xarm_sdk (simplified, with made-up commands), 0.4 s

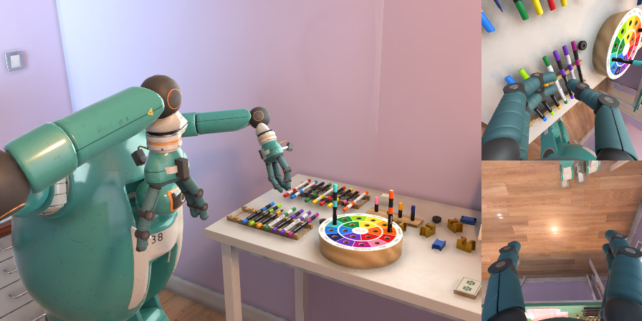R 302 -189 334, 0 0 -100, 18 98 0, 126, tips 0 -75 146, 12 74 147, -12 74 147. L 199 583 103, 47 -26 -84, 69 -49 54, 16, tips 0 17 145, 12 -17 146, -12 -16 146. Base. Camera 829 -924 764, -44 84 -33, 89 45 -5
right.set_servo_cartesian([302.5, -188.9, 334.3, -179.7, -0.1, 169.8])
right.set_gripper_position(850)
right.move_thumb(0.0, -74.9, 145.6)
right.move_index(11.5, 73.6, 146.7)
right.move_middle(-11.5, 73.6, 146.7)
left.set_servo_cartesian([199.0, 582.5, 102.9, 147.5, -3.0, 56.2])
left.set_gripper_position(108)
left.move_thumb(0.0, 17.0, 145.5)
left.move_index(11.5, -16.5, 146.1)
left.move_middle(-11.5, -15.7, 146.1)
base.move(0.0, 0.0, 0.0)

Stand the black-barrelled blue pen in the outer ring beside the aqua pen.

right.set_servo_cartesian([302.4, -189.0, 334.4, -179.6, -0.2, 169.9])
left.set_servo_cartesian([131.9, 609.3, 61.4, 156.6, 8.6, 73.7])
left.set_gripper_position(106)
left.move_thumb(0.0, 16.6, 145.4)
left.move_index(11.5, -16.7, 146.1)
left.move_middle(-11.5, -15.1, 146.0)
base.move(-0.1, 0.0, 0.0)
